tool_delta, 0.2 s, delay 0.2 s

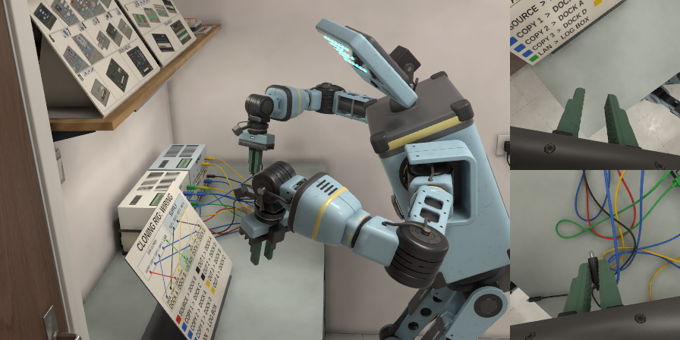R -37 728 1820, -12 98 -15, -80 -1 60, 11. L -18 677 1170, -16 96 24, 82 0 57, 26. Base. Camera 900, -2 37 93, 100 5 0

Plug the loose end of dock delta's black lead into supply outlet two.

R482584494480508549498 L500500500 B500500500
